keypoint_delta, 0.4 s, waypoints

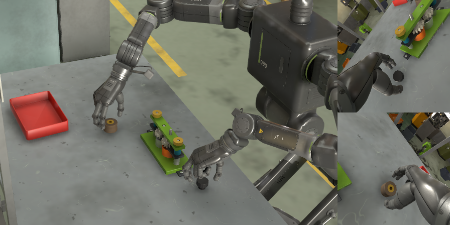R -130 1064 1493, 1 100 1, -64 1 -77, 71, tips 15 4 124, 24 90 125, 6 90 126, -10 40 66, -22 39 60. L 159 1064 1228, 0 100 0, 100 0 1, 59, tips 15 -10 124, 24 -84 126, 6 -83 125, -10 -40 66, -21 -39 59. Base. Camera 1106, 3 57 82, 100 -6 0

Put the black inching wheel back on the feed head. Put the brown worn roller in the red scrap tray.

R500516500477500472524500529t500519500i500479500m500480500r500500500l500500500 L500515500464500500536500501t500482500i500521500m500520500r500500500l499500500 B500500500
